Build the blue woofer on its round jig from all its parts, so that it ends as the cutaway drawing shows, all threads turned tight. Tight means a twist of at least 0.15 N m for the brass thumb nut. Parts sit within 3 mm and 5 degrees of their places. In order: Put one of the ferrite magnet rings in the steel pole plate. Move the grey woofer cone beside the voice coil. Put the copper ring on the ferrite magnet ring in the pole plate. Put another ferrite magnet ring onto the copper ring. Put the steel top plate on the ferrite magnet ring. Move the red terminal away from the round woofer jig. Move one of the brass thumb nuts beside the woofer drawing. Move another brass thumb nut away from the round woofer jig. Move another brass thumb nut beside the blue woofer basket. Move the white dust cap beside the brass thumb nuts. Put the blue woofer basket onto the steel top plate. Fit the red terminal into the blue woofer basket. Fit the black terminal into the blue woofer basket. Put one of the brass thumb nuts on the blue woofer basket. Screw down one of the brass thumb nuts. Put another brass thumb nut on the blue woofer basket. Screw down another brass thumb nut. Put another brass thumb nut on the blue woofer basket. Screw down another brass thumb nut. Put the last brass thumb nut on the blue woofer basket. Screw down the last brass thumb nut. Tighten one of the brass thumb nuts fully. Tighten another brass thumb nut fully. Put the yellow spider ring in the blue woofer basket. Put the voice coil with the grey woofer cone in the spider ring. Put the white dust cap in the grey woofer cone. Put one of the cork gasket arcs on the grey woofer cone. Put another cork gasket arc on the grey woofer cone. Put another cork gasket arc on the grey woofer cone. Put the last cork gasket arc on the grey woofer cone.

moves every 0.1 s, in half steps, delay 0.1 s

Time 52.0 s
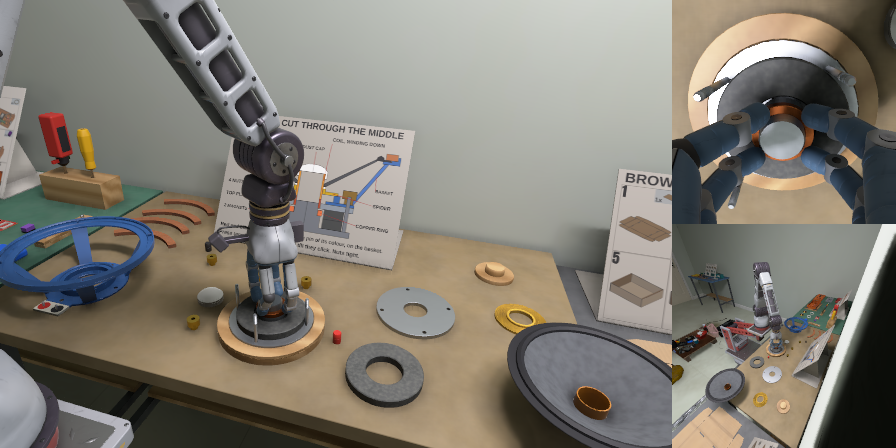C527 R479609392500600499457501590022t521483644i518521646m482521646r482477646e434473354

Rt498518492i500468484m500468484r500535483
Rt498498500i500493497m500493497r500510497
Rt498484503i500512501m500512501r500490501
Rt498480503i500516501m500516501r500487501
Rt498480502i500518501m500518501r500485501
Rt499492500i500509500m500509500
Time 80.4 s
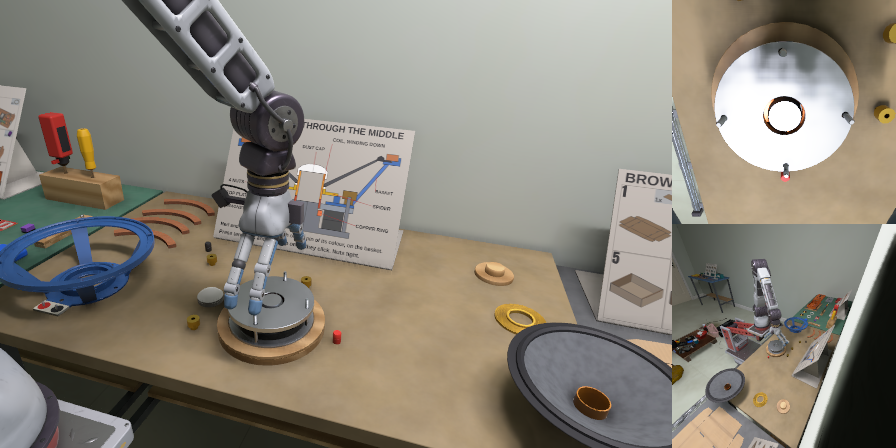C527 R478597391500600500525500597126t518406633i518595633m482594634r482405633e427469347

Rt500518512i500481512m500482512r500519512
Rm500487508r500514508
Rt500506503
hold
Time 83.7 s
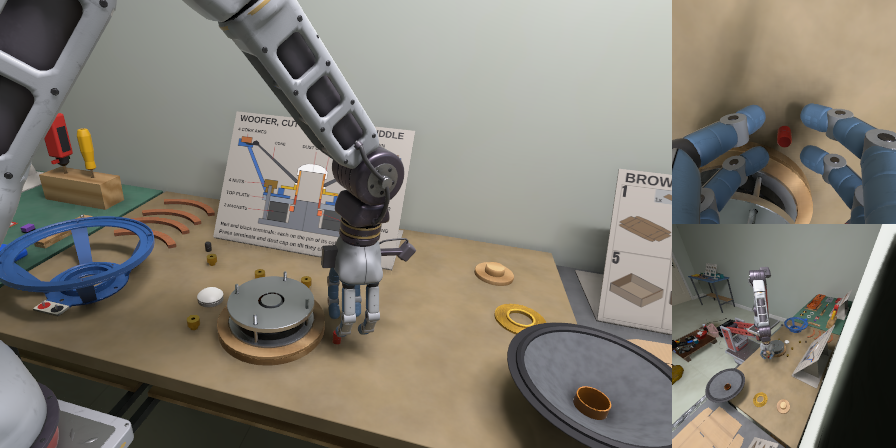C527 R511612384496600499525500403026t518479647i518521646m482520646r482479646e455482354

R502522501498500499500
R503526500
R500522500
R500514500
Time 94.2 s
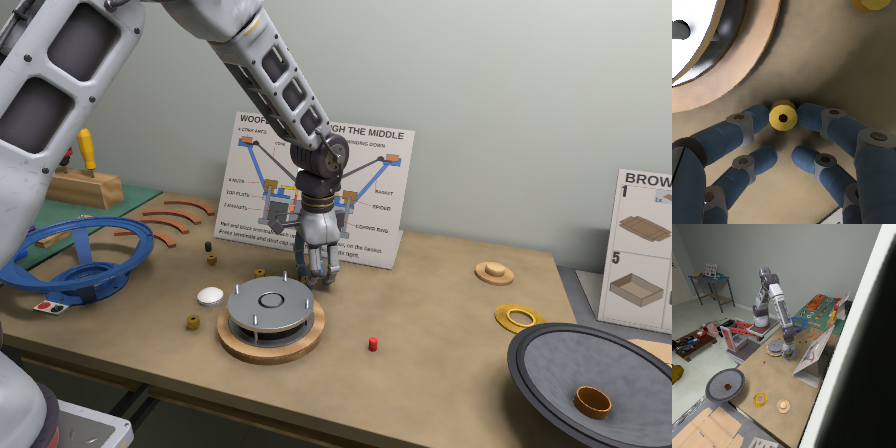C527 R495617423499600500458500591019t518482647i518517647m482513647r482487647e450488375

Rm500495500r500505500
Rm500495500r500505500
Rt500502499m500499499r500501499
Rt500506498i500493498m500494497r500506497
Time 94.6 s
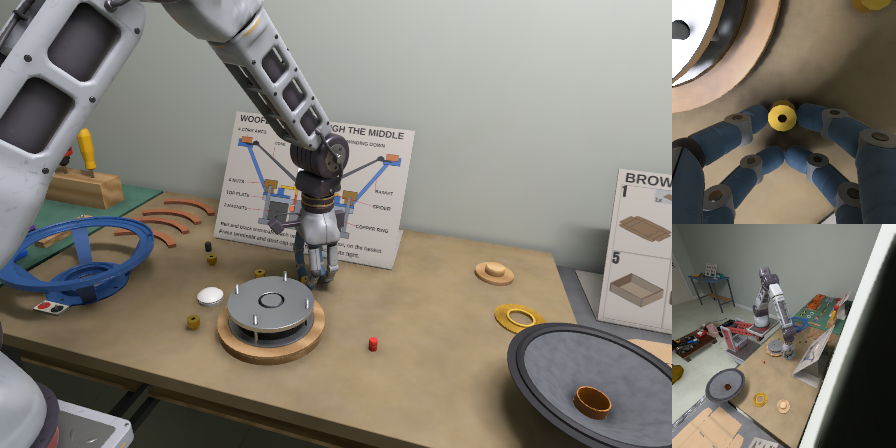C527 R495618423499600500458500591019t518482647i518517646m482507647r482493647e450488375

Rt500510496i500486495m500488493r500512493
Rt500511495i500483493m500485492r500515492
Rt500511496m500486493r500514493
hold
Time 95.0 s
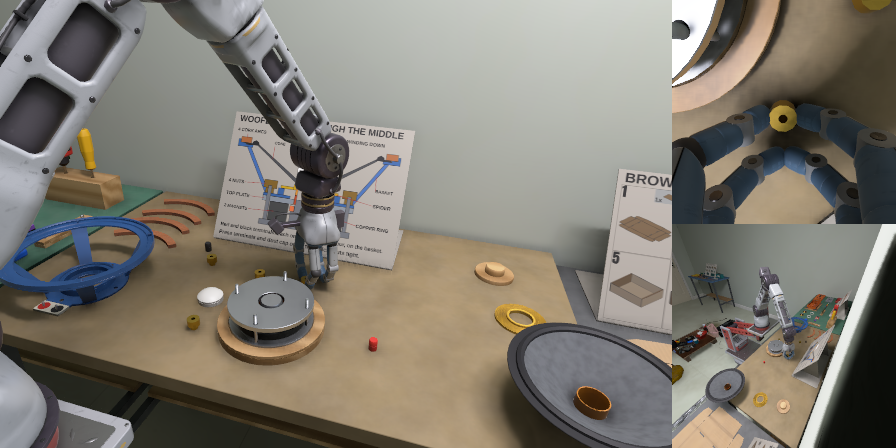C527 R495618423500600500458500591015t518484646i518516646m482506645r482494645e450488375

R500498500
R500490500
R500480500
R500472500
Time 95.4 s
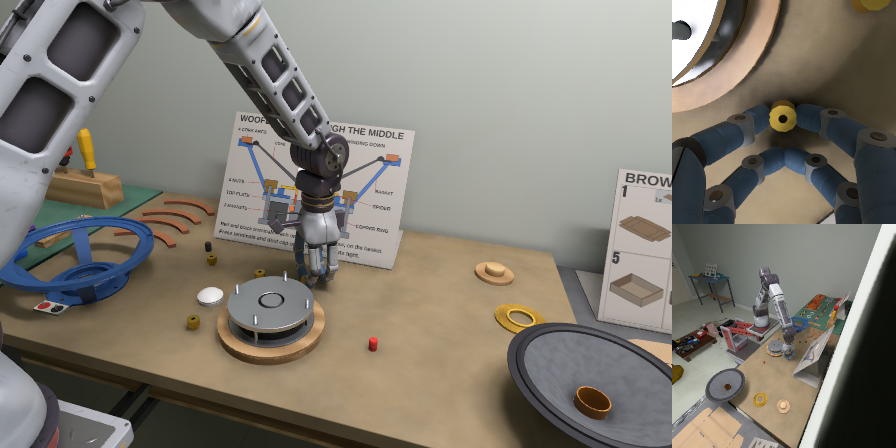C527 R495617423500600500458500591015t518484646i518515646m482505645r482494645e449488374

R500472500
R500480500
hold
hold
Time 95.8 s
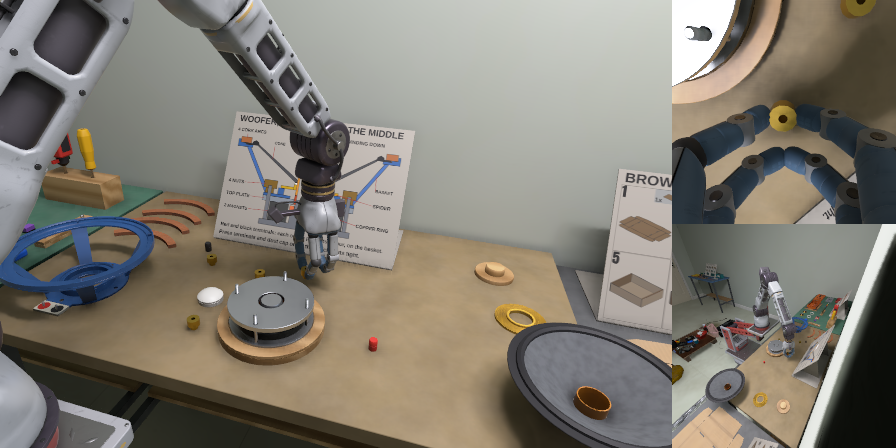C527 R495612423500600500458500591015t518484646i518515646m482505645r482494645e447486372

hold
R506504512
R515506526
R525512544
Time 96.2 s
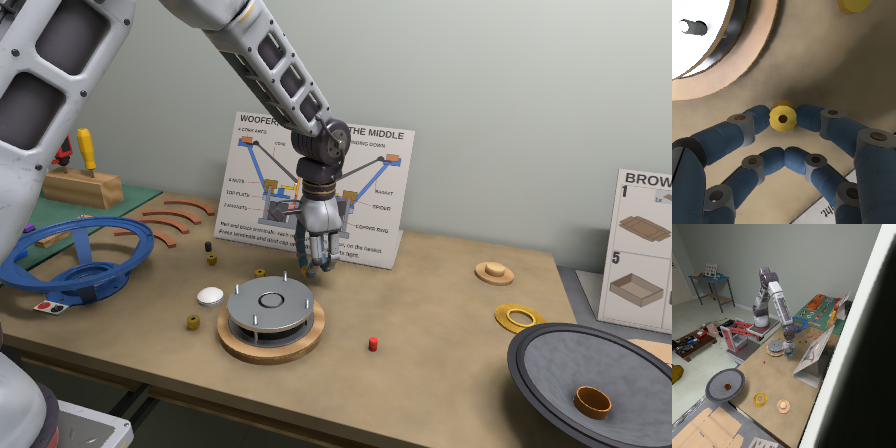C527 R496612425499600500458500591015t518484646i518515646m482505645r482494645e448486373

R530512553
R523518542
R512516524
R506518509
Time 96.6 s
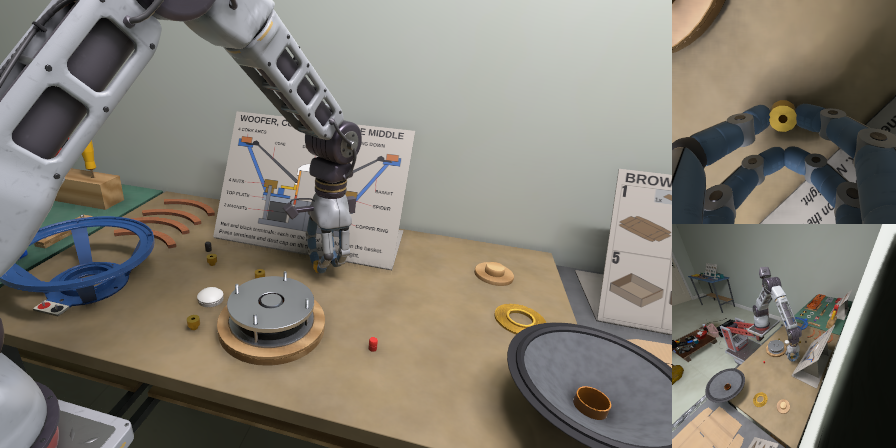C527 R501615433499600500458500591015t518484646i518515646m482505645r482494645e452492379

R502518504
hold
R498504499
hold
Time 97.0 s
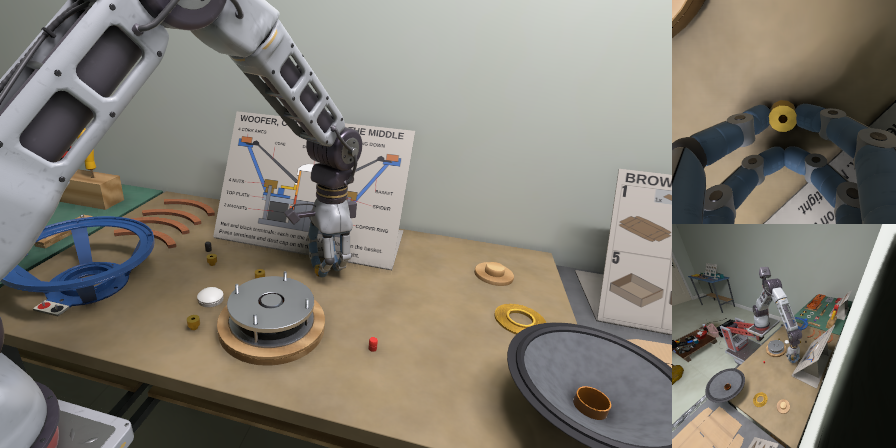C527 R502618434499600500458500591015t518484646i518515646m482505645r482494645e453495381

hold
Rt500508497i500488495m500490495r500510495
Rt500503499i500496499m500496499r500504499
Rt500499500i500501500m500501500r500499500
hold
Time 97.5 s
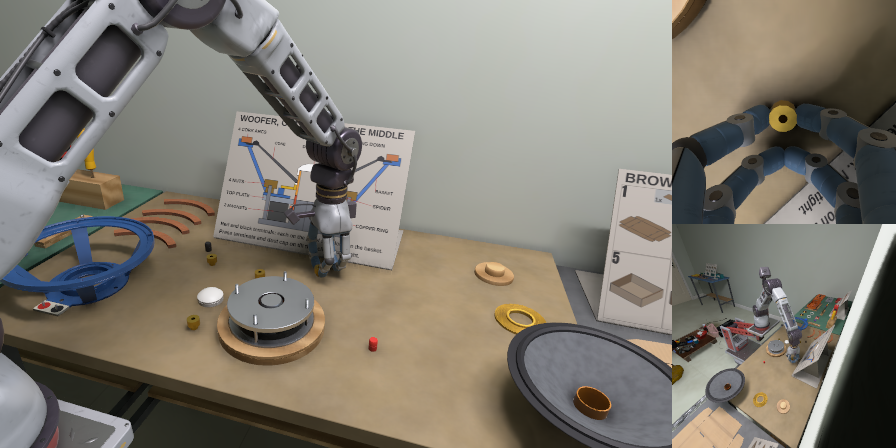C527 R502618434500600500458500591016t518484646i518516646m482506645r482494645e453494381

Rt500499500
Rt500499500i500500499m500501500r500499500
Rt500497500i500503500m500503500r500497500
Rt500493500i500507500m500509500r500491500
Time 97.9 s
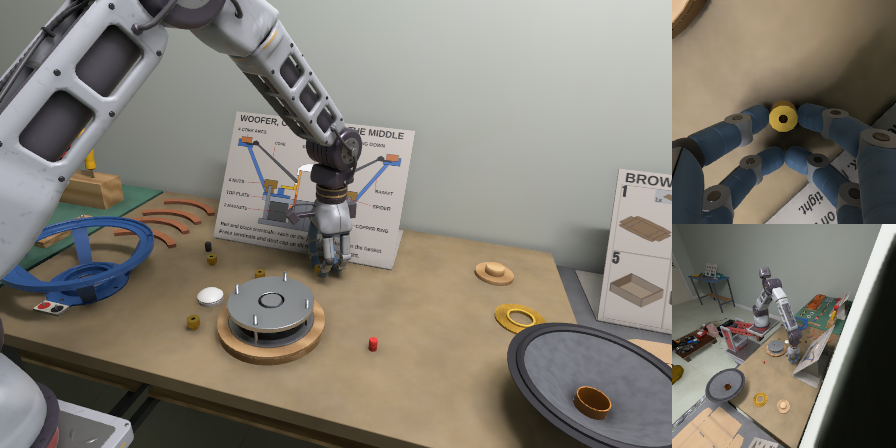C527 R502618434499600500458500591019t518482646i518517646m482507646r482492646e453494381

Rt500491501i500510501m500515501r500485501
Rt500494500i500506500m500514501r500486501
Rt500498500
Rt500501500i500499500
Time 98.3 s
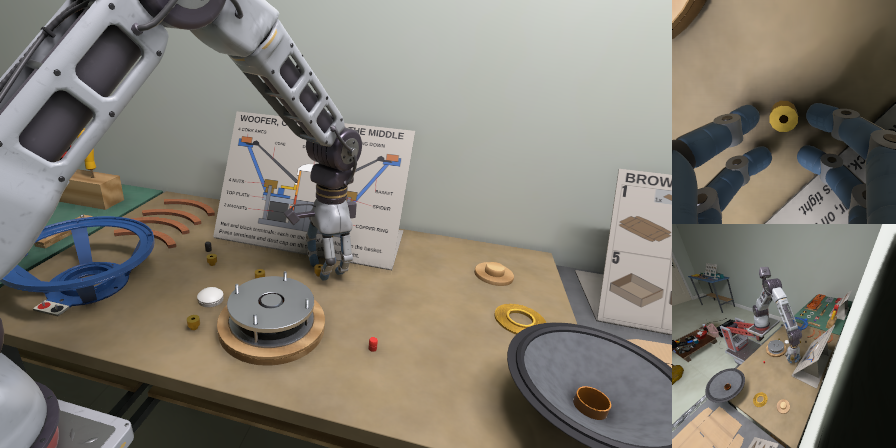C527 R502618434500600500458500591036t518474647i518526646m482520646r482480646e453494381

R500498500m500502500r500498500
R500486500
R500472500
R497464500
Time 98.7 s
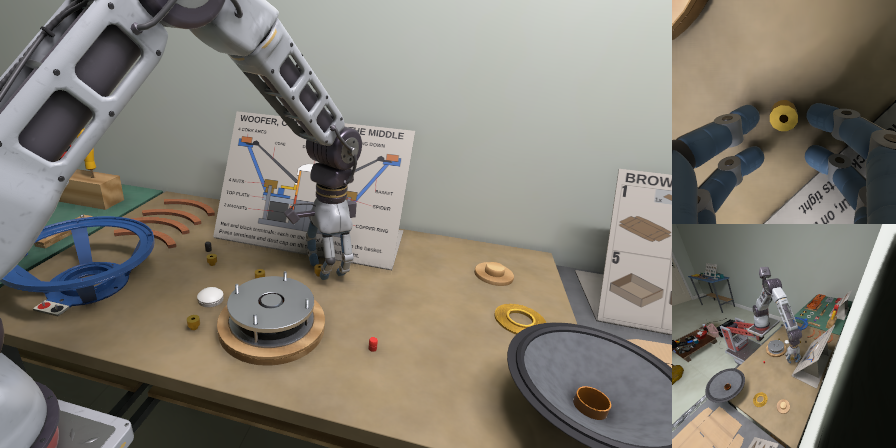C527 R502617434500600500458500591034t518475647i518525646m482525647r482475646e453494381

R491468498
R470476493
R444482488
R418484483
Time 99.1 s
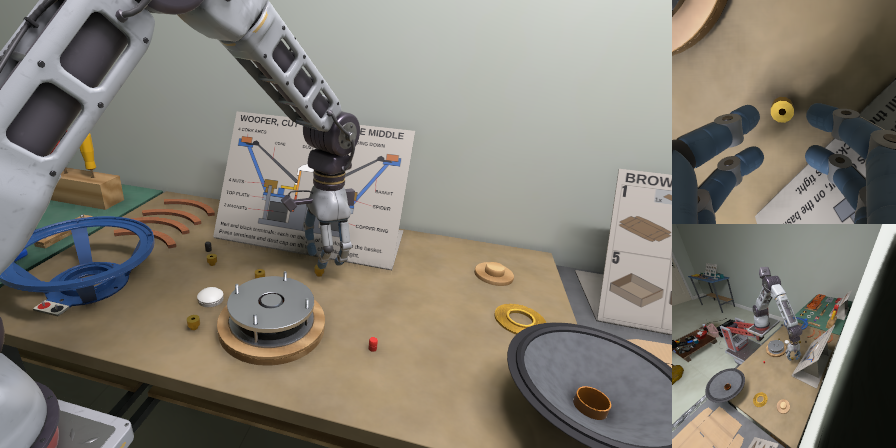C527 R499611434500600500458500591034t518475647i518525646m482525647r482475646e449490378

R400488480
R397496478
R410504480498500499500
R442516487
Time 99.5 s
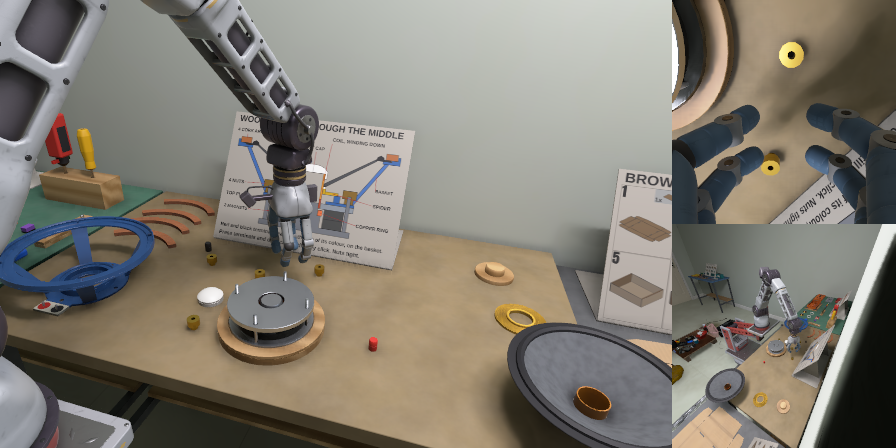C527 R480608430500600500458500591034t518475647i518525646m482525647r482475646e438482373

R472522494
R491518498
hold
hold
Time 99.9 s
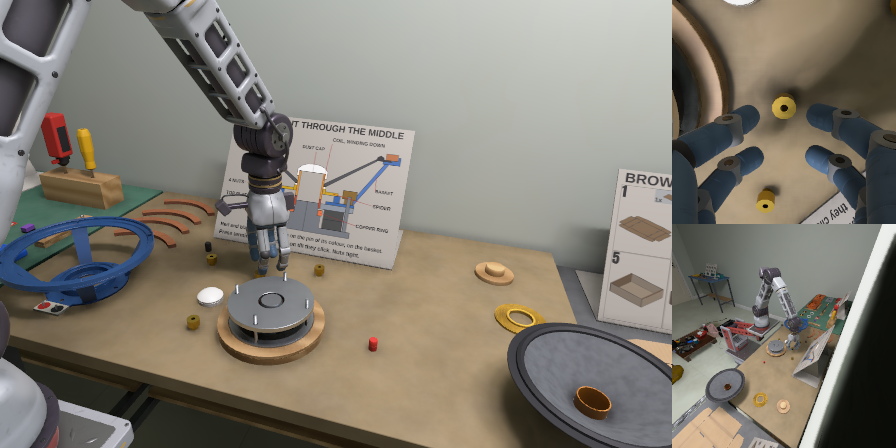C527 R472612428501600500458500591034t518475647i518525646m482525647r482475646e435481374

hold
R500514500
R502526501502502501500
R502530501
R502524501
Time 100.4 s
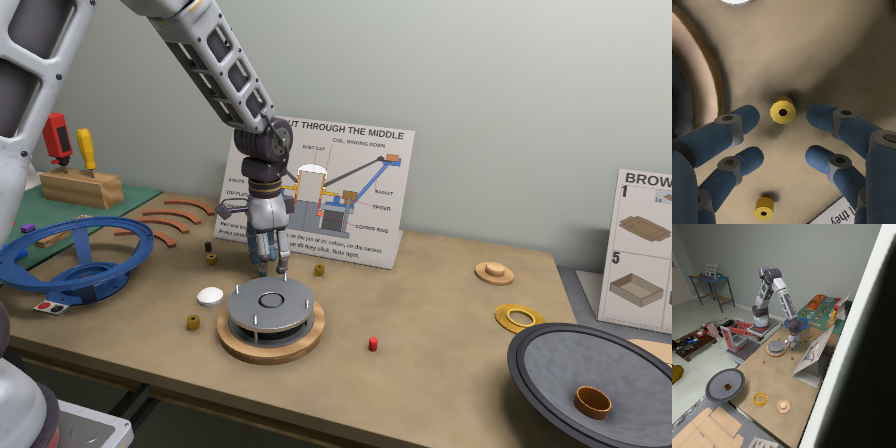C527 R472614428500600500458500591034t518475647i518525646m482525647r482475646e436482375

R500514500
hold
hold
hold
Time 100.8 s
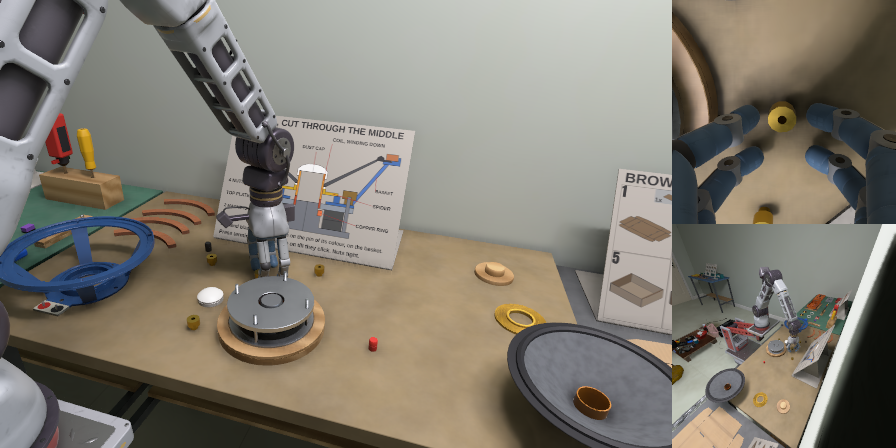C527 R472618428500600500459500591034t518475647i518525646m482525647r482475646e437484377

Rt500504500i500497500m500497500r500503500
Rt500505500i500496500m500495500r500505500
Rt500505500i500496500
Rt500505500i500496500m500495500r500505500
Rt500505500i500496500m500495500r500505500
Rt500505500i500496500m500495500r500505500
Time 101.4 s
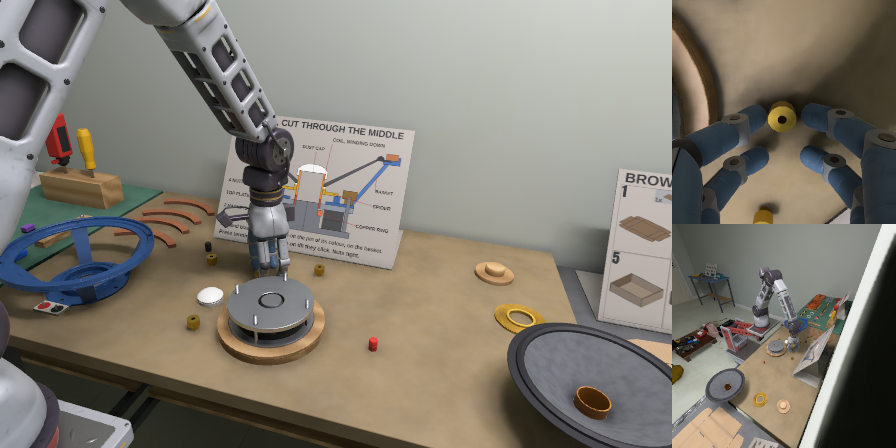C527 R472618428500600500459500591024t518481647i518521646m482520647r482480646e437484377

Rt500505500i500496500m500495500r500505500
Rt500501500i500501500m500495500r500505500
Rm500495500r500505500
Rt500499499m500495500r500505500
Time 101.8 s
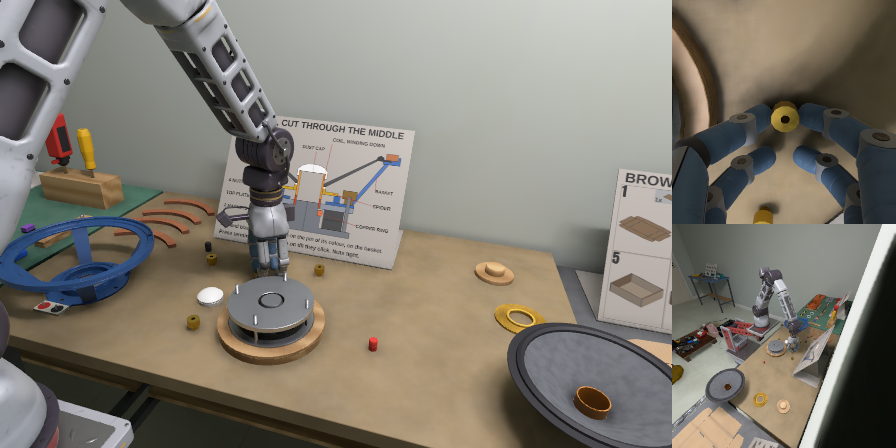C527 R472618428500600500459500591018t518485647i518519647m482514647r482486647e437484377

Rm500495500r500505500
Rm500495500r500505500
Rm500495500r500505500
Rt500502499i500496499m500497498r500503498
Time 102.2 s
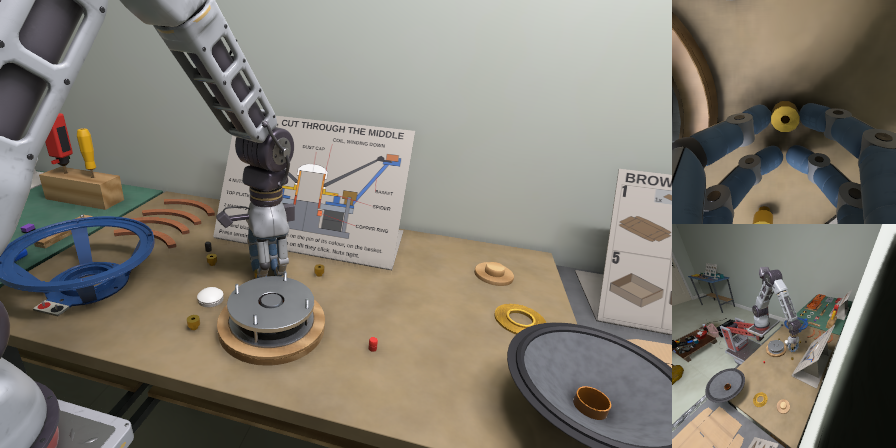C527 R472618428500600500459500591020t518483646i518519647m482508647r482492647e437484377

Rt500507498i500490497m500491496r500509496
Rt500502500i500498500m500497500r500503500
Ri500497499m500495498r500504498
Rt500506498i500490497m500489495r500511495
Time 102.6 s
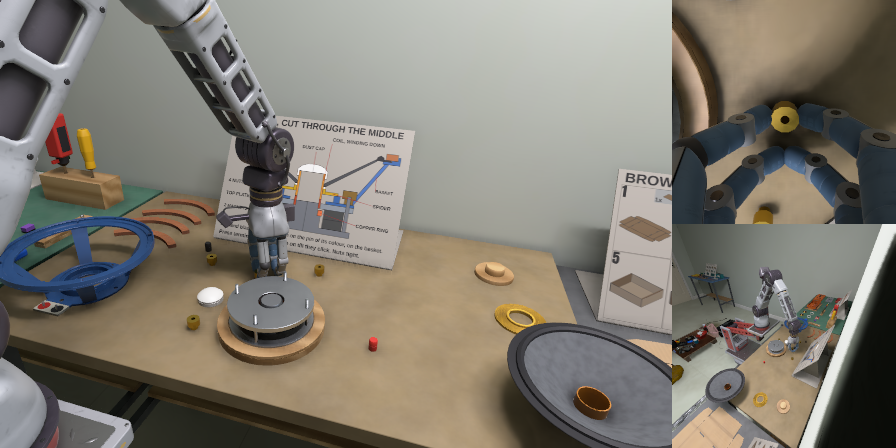C527 R472618428500600500459500591017t518485646i518518646m482506647r482494647e437484377

Rt500511495i500484494m500483491r500517491
R500494500r500516492
R500484500t500511496i500485494m500483492r500517492
R500474500i500484494
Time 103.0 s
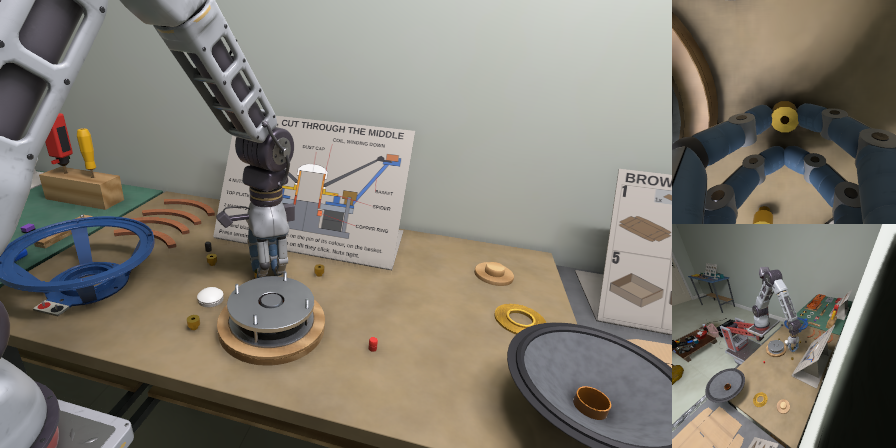C527 R472617428500600500459500591015t518486646i518517646m482505646r482494646e437483376

R500470500
R500476500
hold
R500498500
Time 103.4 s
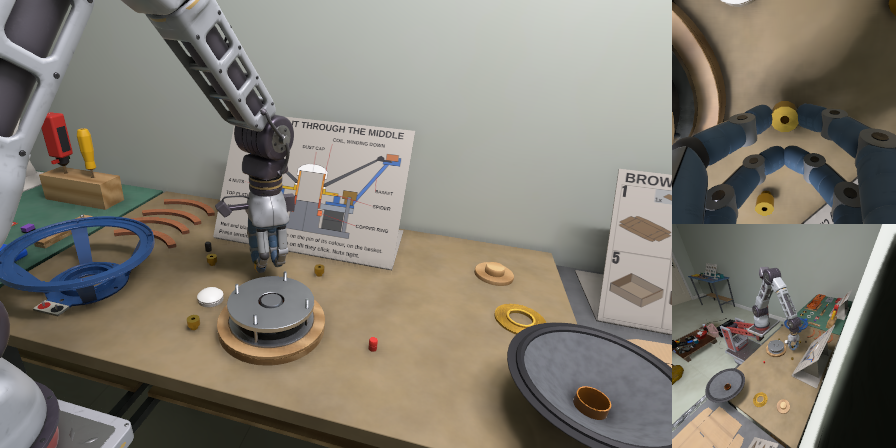C527 R472612428500600501459499591015t518485646i518517646m482505646r482494646e435481374

hold
hold
R499502512
R498506523
R495510536499498502500
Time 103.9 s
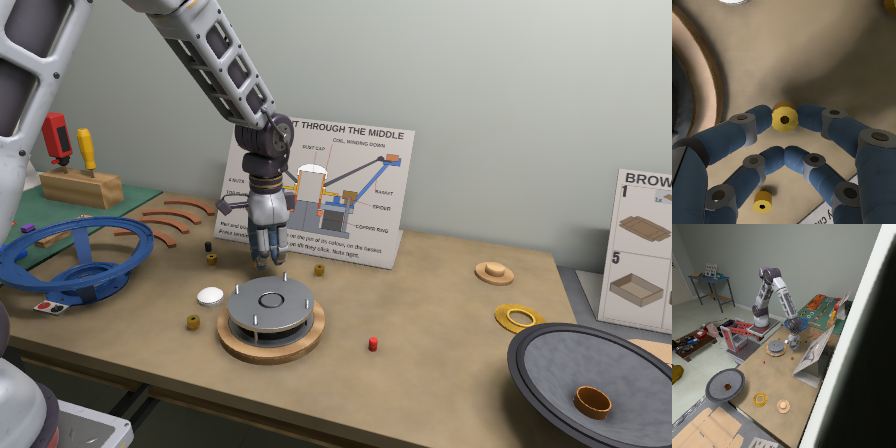C527 R472612429500600500459500591015t518485646i518517646m482505646r482494646e435481374

R495512544
R498516533
R499518514
R499518504
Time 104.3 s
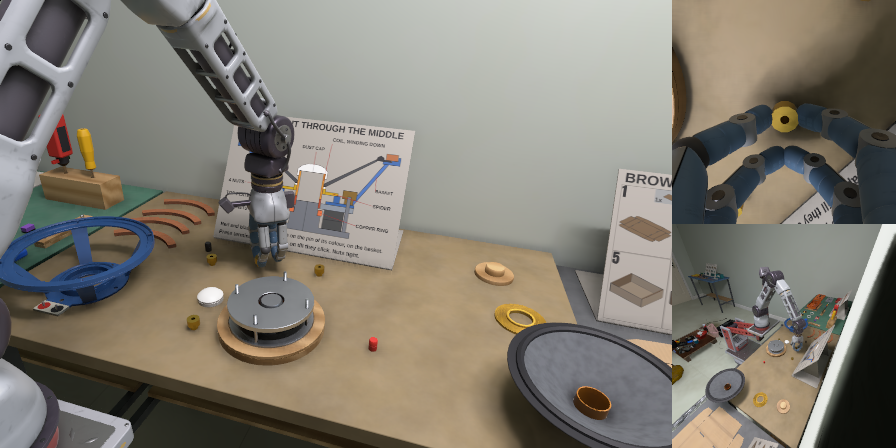C527 R471615436499600500458500591015t518485646i518517646m482505646r482494646e436485380

R499516502
R500510500
hold
hold
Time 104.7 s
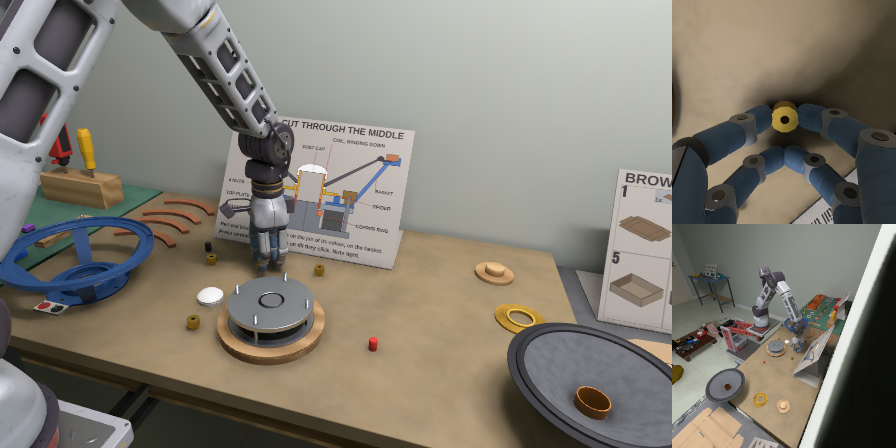C527 R471618437499600500458500591015t518485646i518517646m482505646r482494646e437487381

Rt500508497i500488496m500487494r500513494
Rt500503499i500496499m500496498r500504498
Rt500499500i500501500m500501500r500499500
hold
Rt500499500
Rt500499500i500501500m500501500r500499500
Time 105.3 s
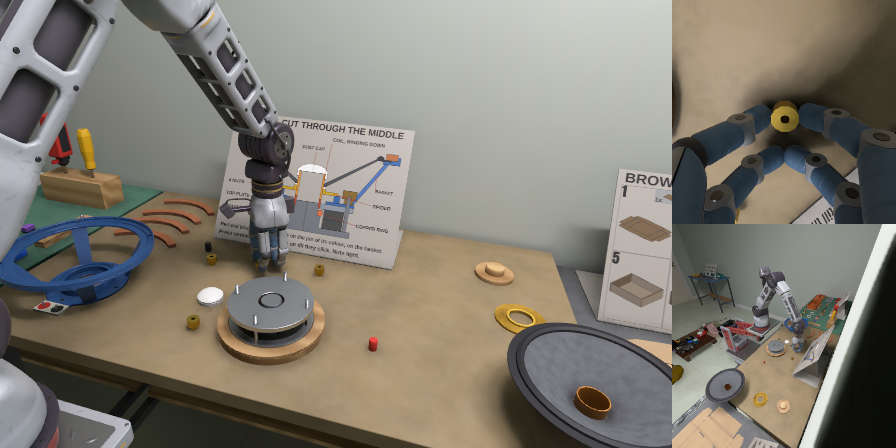C527 R471617437499600500458500591019t518484647i518518646m482507647r482493647e437487381

Rt500497500i500503500m500503500r500497500
Rt500494500i500507500m500508500r500492500
Rt500491500i500510500m500514500r500485500
Rm500515500r500486500
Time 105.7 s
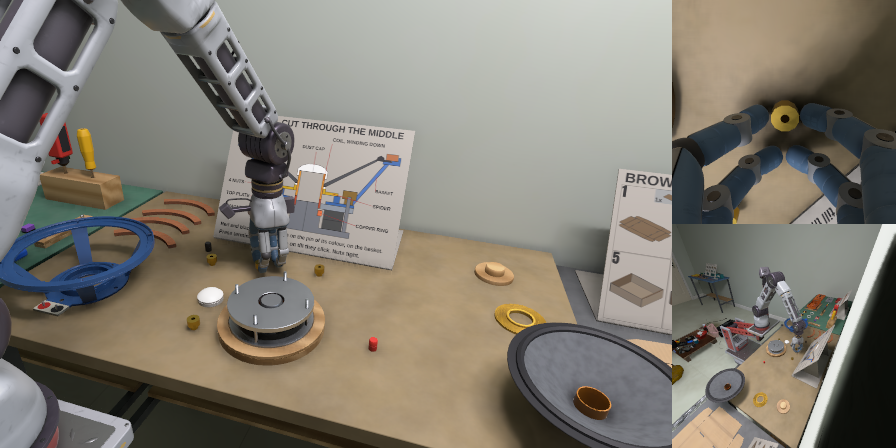C527 R471617437499600500458500591025t518480647i518521646m482510647r482490647e437487381

Ri500504500r500490500
Rt500499500i500500501
R500498500t500501500i500498500
R498486499i500497500
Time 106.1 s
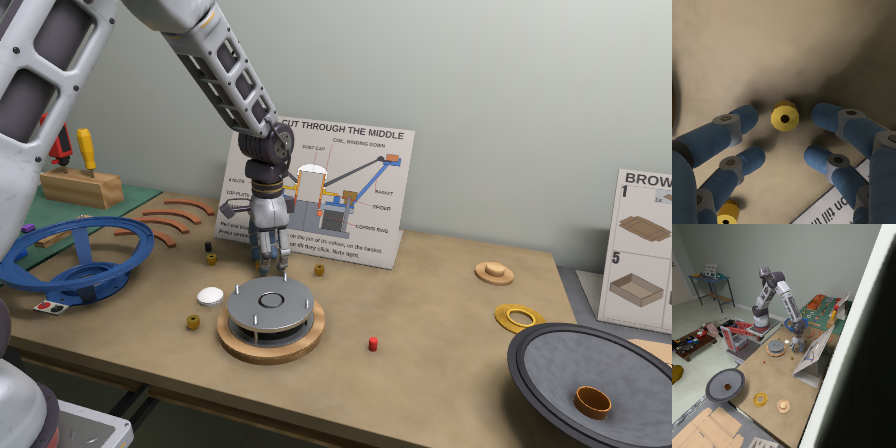C527 R471617437499600500458500591039t518474647i518529647m482524647r482476647e437487381

R499468494
R496448472i500498500
R494436445
R491430421
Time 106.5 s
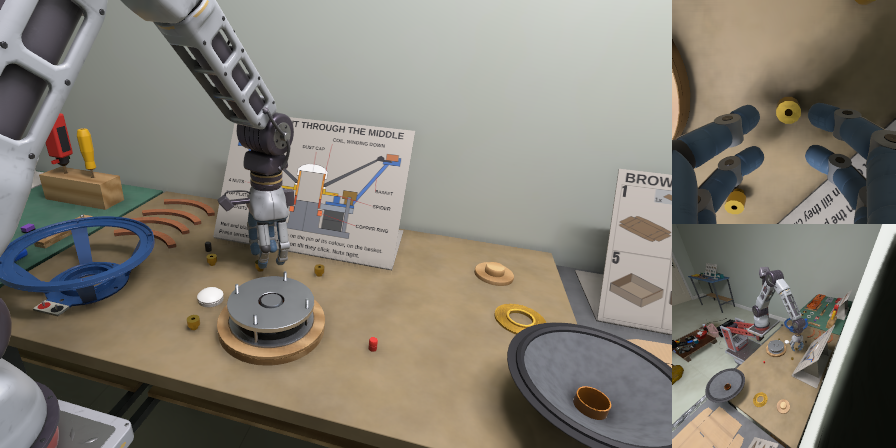C527 R471612434499600500458500591035t518475647i518526647m482525647r482475647e435483377

R490436410
R489448402498500499500
R487464403
R491480426
